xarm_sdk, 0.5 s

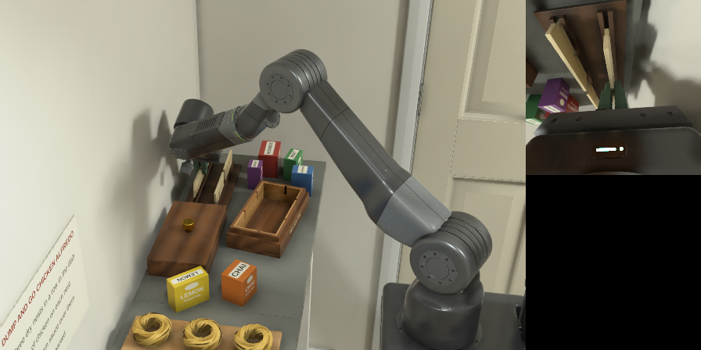R 640 -451 65, 7 -47 -88, 100 1 7, 4. Base. Camera 236 1139 1051, 13 -84 -52, -99 -16 0
arm.set_servo_cartesian([639.7, -451.3, 65.2, 175.4, 27.9, 88.6])
arm.set_gripper_position(32)
base.move(0.0, 0.0, 0.0)

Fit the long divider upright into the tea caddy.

arm.set_servo_cartesian([580.5, -407.2, 135.3, 176.9, 28.1, 86.0])
arm.set_gripper_position(1)
base.move(-0.1, 0.1, 0.0)
